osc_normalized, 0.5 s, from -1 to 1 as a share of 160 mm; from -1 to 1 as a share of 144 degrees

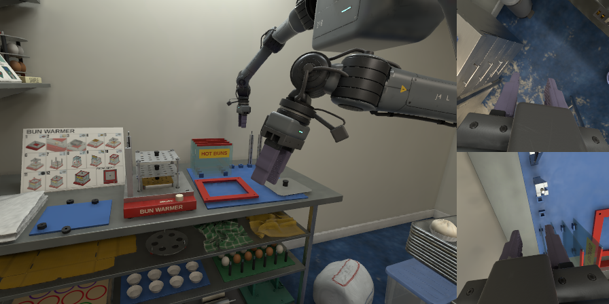R 170 -817 273, -1 -1 -100, -21 98 0, 38. L 296 224 318, 34 0 -94, -68 -70 -25, 42. Base. Camera 429 677 482, -12 -96 -25, -99 11 5

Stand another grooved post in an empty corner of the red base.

[-0.318, 0.060, -0.060, 0.000, 0.000, 0.000, 0.18, 0.000, 0.000, 0.000, 0.000, 0.000, 0.000, 0.11, 0.000, 0.000, 0.000]
